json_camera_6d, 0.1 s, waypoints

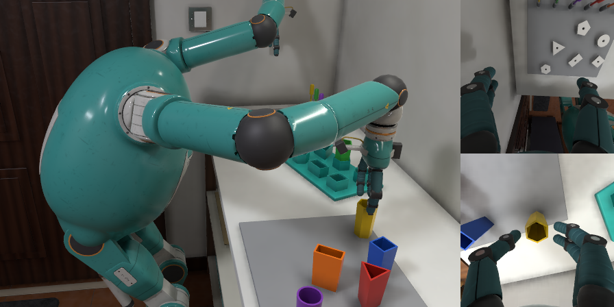R 297 96 910, -1 90 44, 14 -43 89, 53, tips 0 -36 145, 12 34 146, -12 34 146. L 149 -384 1533, -1 90 44, 14 43 -89, 126, tips 0 75 145, 12 -74 147, -12 -74 147. Base. Camera 1434, 1 -90 -44
{"right": {"position": [0.297, 0.096, 0.910], "rotation": [-0.991, -0.066, 0.120, 0.137, -0.432, 0.891], "gripper": 0.053, "thumb": [0.000, -0.036, 0.145], "index": [0.012, 0.034, 0.146], "middle": [-0.012, 0.034, 0.146]}, "left": {"position": [0.149, -0.384, 1.533], "rotation": [0.991, -0.052, 0.127, 0.137, 0.435, -0.890], "gripper": 0.126, "thumb": [0.000, 0.075, 0.145], "index": [0.012, -0.074, 0.147], "middle": [-0.012, -0.074, 0.147]}, "base": [0.000, 0.000, 0.000]}

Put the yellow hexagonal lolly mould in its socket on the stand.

{"right": {"position": [0.297, 0.111, 0.916], "rotation": [-0.991, -0.060, 0.123, 0.137, -0.442, 0.886], "gripper": 0.053, "thumb": [0.000, -0.035, 0.145], "index": [0.012, 0.034, 0.146], "middle": [-0.012, 0.034, 0.146]}, "left": {"position": [0.149, -0.384, 1.533], "rotation": [0.991, -0.052, 0.127, 0.137, 0.435, -0.890], "gripper": 0.126, "thumb": [0.000, 0.075, 0.145], "index": [0.012, -0.074, 0.147], "middle": [-0.012, -0.074, 0.147]}, "base": [0.000, 0.000, 0.000]}
